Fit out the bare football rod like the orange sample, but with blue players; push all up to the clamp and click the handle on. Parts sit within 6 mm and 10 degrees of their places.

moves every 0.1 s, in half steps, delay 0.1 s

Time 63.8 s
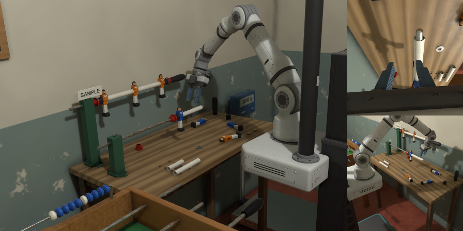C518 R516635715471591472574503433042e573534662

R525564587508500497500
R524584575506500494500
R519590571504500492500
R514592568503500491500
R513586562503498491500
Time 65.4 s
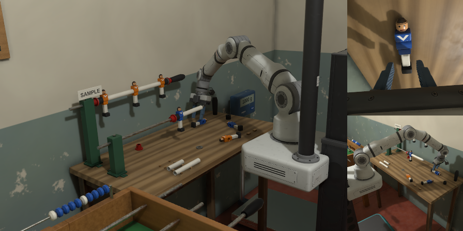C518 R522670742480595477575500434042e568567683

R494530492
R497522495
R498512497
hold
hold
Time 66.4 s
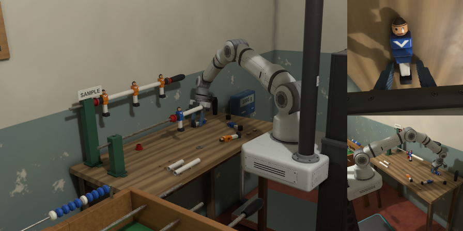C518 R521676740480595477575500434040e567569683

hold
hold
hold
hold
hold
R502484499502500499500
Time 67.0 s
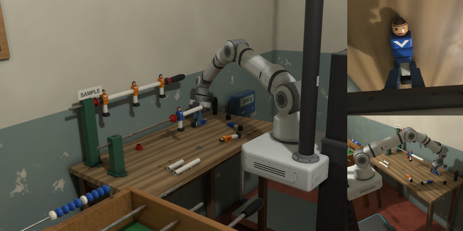C518 R521676740480595477575500434017e567569683

R503458498503498498500
R507440493509490496500
R516442484517480493500
R520456479524474493500
R522468475526470492500
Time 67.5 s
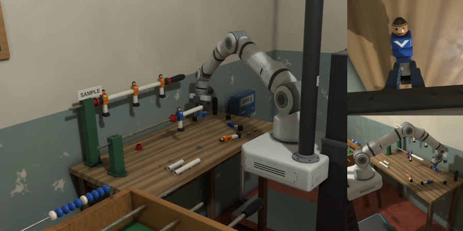C518 R523664738485598485582504443017e568556677

R523476477526470492500
R523480477528470491500
R524480479528470491500
R523478480526470492500
R523478484525468495500
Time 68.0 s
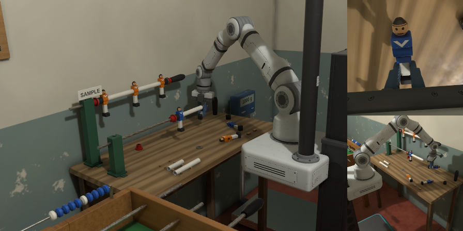C518 R529659732493600506595508468017e569541667

R523478484525468495500
R523480484525468495500
R522482485524470493500
R522486485524468493500
R519490485524468496500
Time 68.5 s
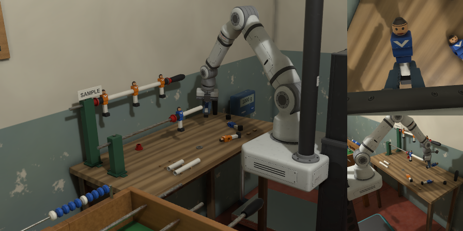C518 R535655729493596526600507498017e572531658

R519490485523466499500
R515490487523466499500
R513492487521464498500
R510494486519464499500
R509496484516464502500
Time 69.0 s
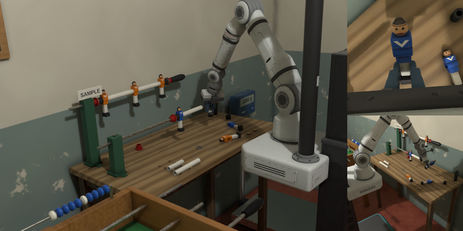C518 R538653725484590540596504529017e576525653

R506498484513462501500
R503500483510460501500
R503500483508460502500
R505498482507460503500
R504498481505460504500
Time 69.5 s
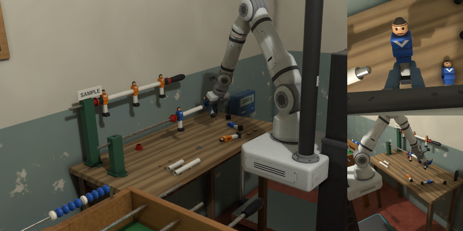C518 R539652721469586541580501560017e581523652

R503498483504464502500
R503500486503472501500
R502498492501482502500
hold
R500500500500498500500
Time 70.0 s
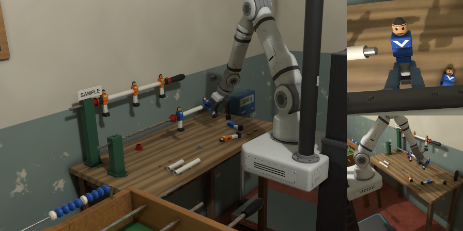C518 R540652718460585535566501575017e584523653

hold
hold
R493498493
R486496486
R482496481
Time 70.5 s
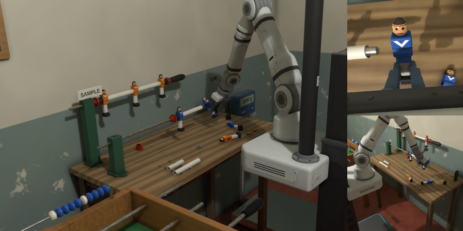C518 R538652717460585535566500575017e583523652

R482496481
R486498483
R487500485
R485500481
R480500477
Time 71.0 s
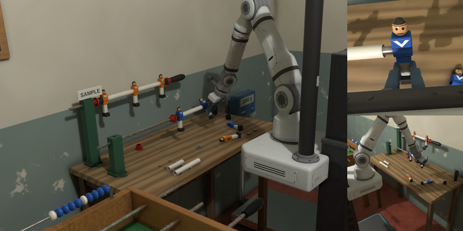C518 R535652713460585535566500575017e581522650

R472498469
R467498462
R469498465
R477498472
R488498486
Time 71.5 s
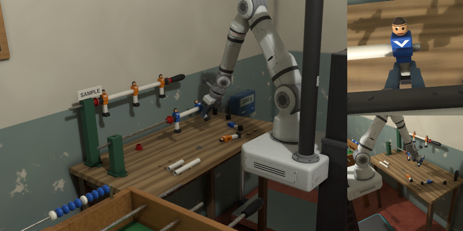C518 R528652705460585535566500575017e577521646

hold
R499498498
hold
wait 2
R500498500500500500522
hold
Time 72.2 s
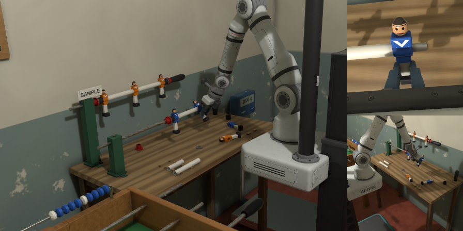C518 R527652704460585535566500575017e576521645

hold
hold
hold
hold
hold
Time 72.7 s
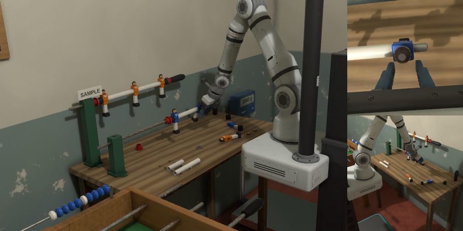C518 R527651704460585535566500575039e577521645

hold
hold
R510480486500502500500
R519460468497506502500
R519460439491516504500
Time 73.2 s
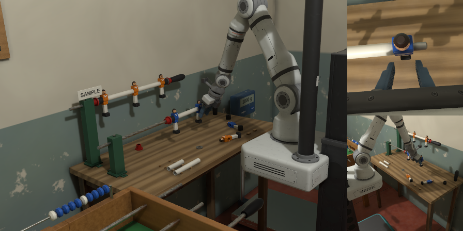C518 R529648701460585535567501574039e579518641

R512480417483526504494
R501500408479534505500
R495510407477536506500
R495518410477534506500
R490520413479534505500
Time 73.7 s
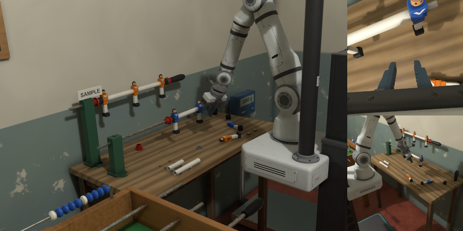C518 R529647680465589530584515552033e580512630

R486520418478534503500
R484520419476534500500
R482522423474534498500
R480522424474534498500
R477522424476532500500
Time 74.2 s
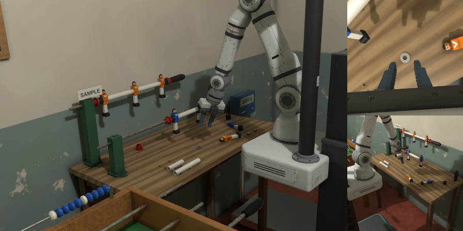C518 R525652660472594521595523521033e574512624

R477520424476532500500
R474520426474532498500
R474518429472530497500
R470518431472530497500
R470516434470530498500
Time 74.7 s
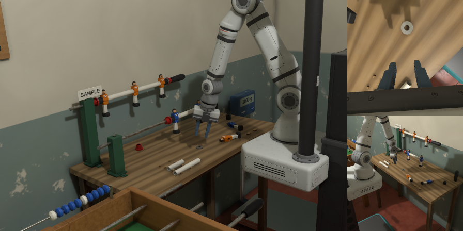C518 R519657642478597506597522489033e567515620

R470516434470530498500
R471516435471530500500
R471516435473530499500
R469516436471530500500
R469516436470530498500
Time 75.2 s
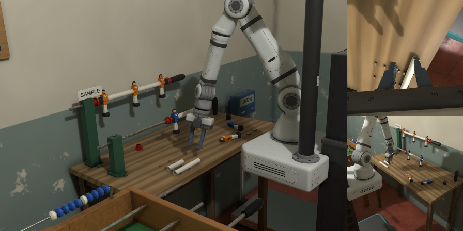C518 R512661625479597488590515460033e558519619

R469516436471530500500
R469516436471530500500
R471514440474528501500
R476512451478522500500
R483508463483516500500
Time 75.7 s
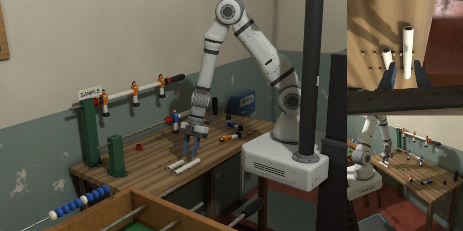C518 R505665610474592471578503437033e550523617

R491504480490510499500
hold
hold
hold
hold
R494514494
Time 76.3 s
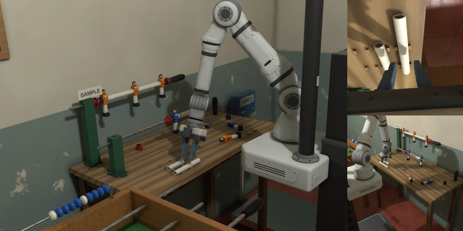C518 R504666607473591469575500434033e549524617

R488530489
R486540486
R489536488
R493530490
R494522492
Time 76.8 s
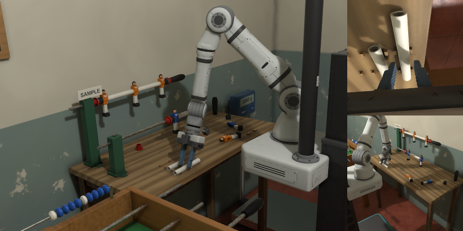C518 R501674604473591468575499434033e541531617

R495512496
R499504498
hold
hold
R500500500498500501480
hold
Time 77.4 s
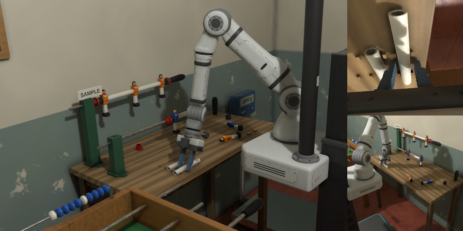C518 R500676604473591468575500434033e540532617

hold
hold
hold
hold
R501486502
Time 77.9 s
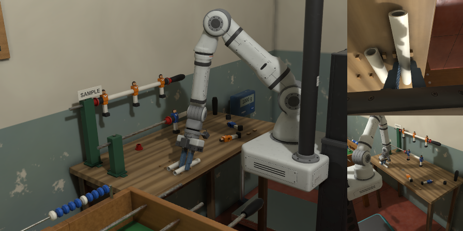C518 R500676604472591468575499434019e540532617

R503462508
R512444528501500502500
R523442559502498503500
R534452586502498503500
R538464600502500503500
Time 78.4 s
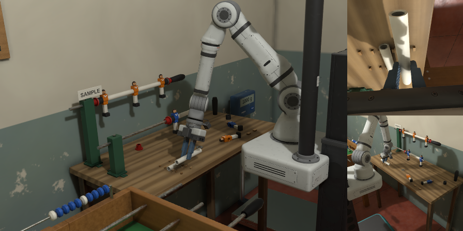C518 R504664614471590469576502435019e551524621

R540474603503500505500
R540480603504500507500
R540482606504500507500
R540482606503500505500
R540482606503500505500
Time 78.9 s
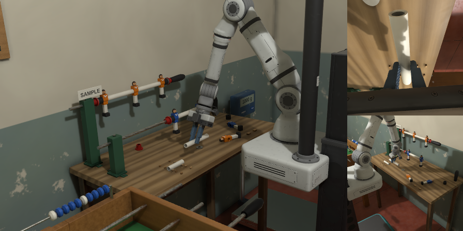C518 R514659641466590471575507435019e564521634

R542482605503500505500
R542482605506500506500
R542482605506500506500
R540482603506500506500
R542482605505500504500
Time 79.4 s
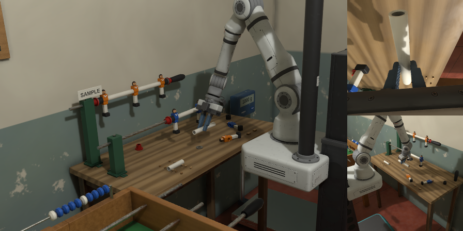C518 R525654668462589474575513435019e575521645

R542482605505500504500
R542482605505500504500
R542482605505500504500
R543482606505500504500
R541482607505500504500
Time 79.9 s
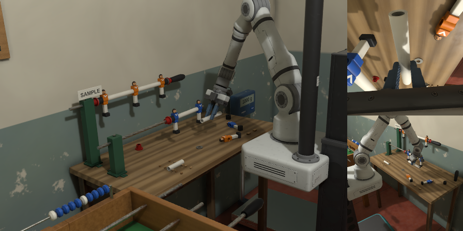C518 R536650694459589478575518436019e583524655

R540480606506500506500
R537480605506500506500
R534480605505500504500
R525482594505502504500
R514486575505502504500
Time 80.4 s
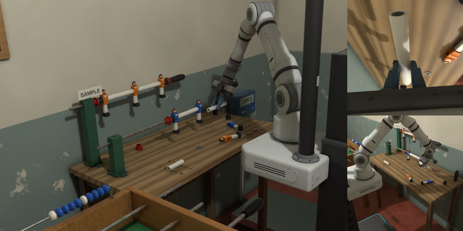C518 R545645720456588481574524437019e590530665

R505490547504502502500
R502494521
R501498504
hold
hold
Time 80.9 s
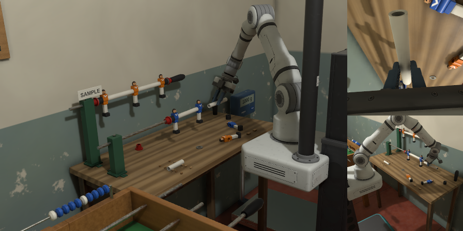C518 R546643726455588483573526437019e590532667

R492500503
R484498506
R477498506
R477498501502500499500
R479498497
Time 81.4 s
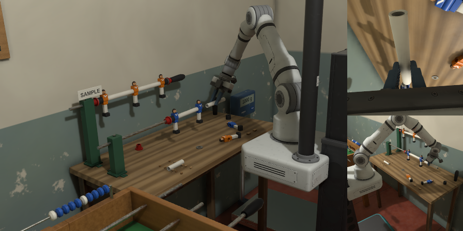C518 R542643727455588483573525437019e589533667

R482498495502502499500
R488500493
R490500492
R491498490
R489498488
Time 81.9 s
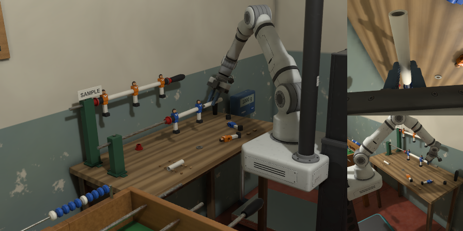C518 R538643726455588485573526436019e587532666

R485500481
R479500476
R473500467
R465500459
R453498445
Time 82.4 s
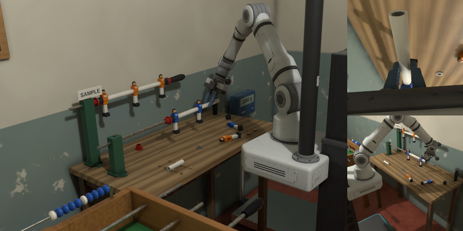C518 R533643719455588484573526436019e584530662

R443498433
R435500425
R436500427
R440500429
R446500438
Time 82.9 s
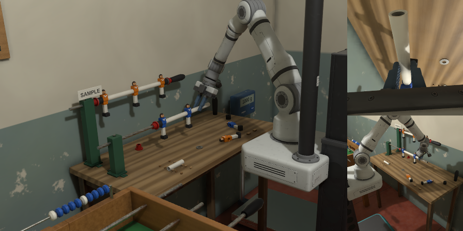C518 R517643702455588485573526436019e577526653

R455500448
R469500461
R484500480
R494500492
hold
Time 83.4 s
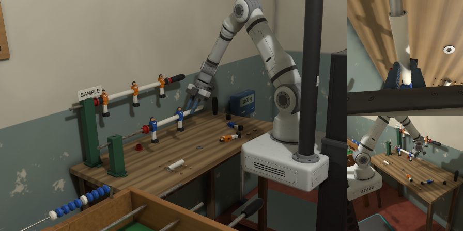C518 R510643693455588484573526436019e573524649

hold
R502500499500500500513
hold
hold
hold
hold
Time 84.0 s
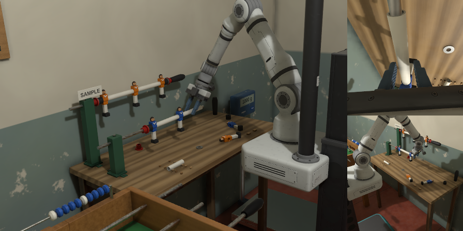C518 R510643693455588484573526436032e573524649

hold
R513476505500502500500
R527458511501506497500
R540454516501518494500
R544470516502530492510
R543486517503536491500
R542496515503538491500
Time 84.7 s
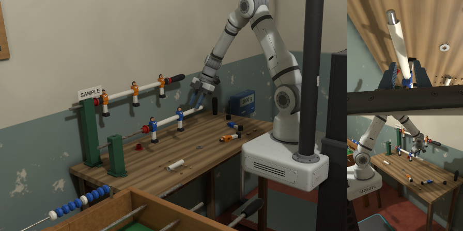C518 R518635696457590492563524426039e580518643

R539502515503538491500
R538506513503538491500
R538508513502538492500
R538510513503540493500
R539514515503540493500
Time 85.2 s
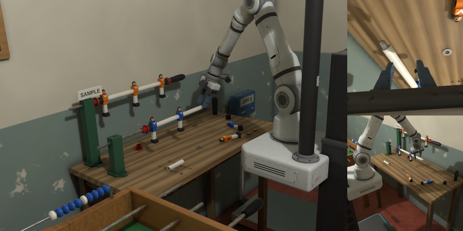C518 R528636700463593507537522410042e584515640

R539516515503540493500
R539518515503538493500
R540522516504538495500
R542524515503540498500
R542526515503540498500
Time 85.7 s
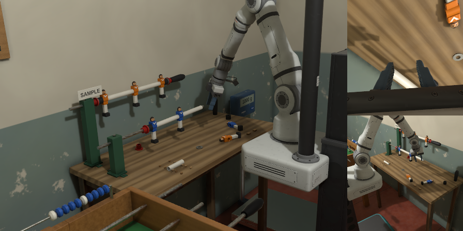C518 R538641704472594521506524403042e585515640

R540526516502540499500
R540528516503540501500
R542528515502540503500
R543528514503540505500
R544530516502540506500
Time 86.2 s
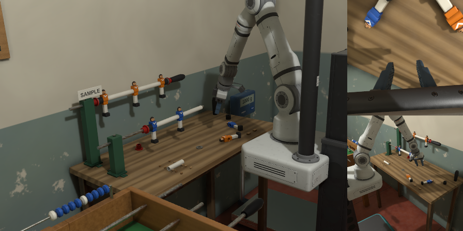C518 R548648708480593531472525407042e585517643

R544530516501538509500
R546530518499538510500
R547530516501538512500
R546530518500538514500
R546530515497536517500
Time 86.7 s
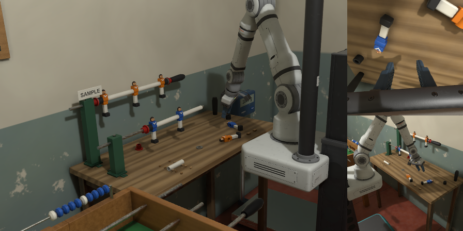C518 R559655712484591538441522422042e586520650

R546530515496536519500
R544528516495536521500
R543528517495534521500
R539526515493532519500
R532520512494526516500
